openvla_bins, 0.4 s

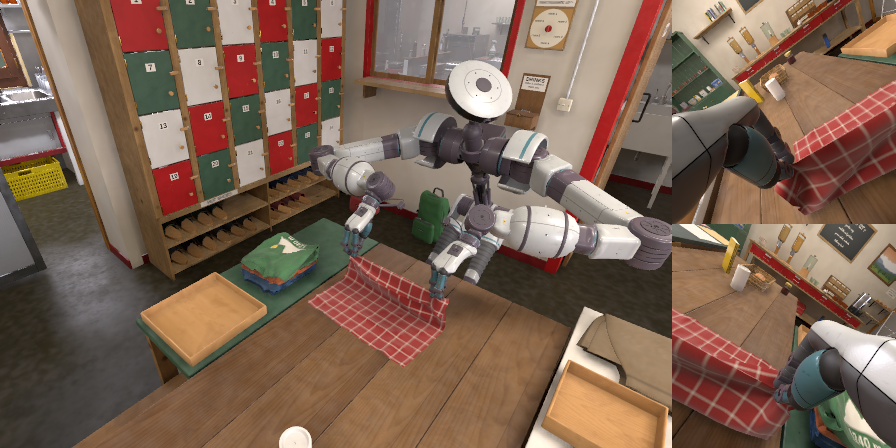R 62 97 1321, -16 92 36, -66 18 -73, 0, tips 20 46 154, 29 61 154, 6 60 155. L 306 208 1138, -15 92 36, 66 -18 73, 0, tips 20 -46 154, 29 -63 155, 6 -58 153. Base. Camera 902, 2 -86 -51

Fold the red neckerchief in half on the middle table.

102 150 112 123 127 130 0 128 128 128 128 128 128 128 128 128 101 150 111 125 126 131 0 128 128 128 128 128 128 128 128 128 128 128 128
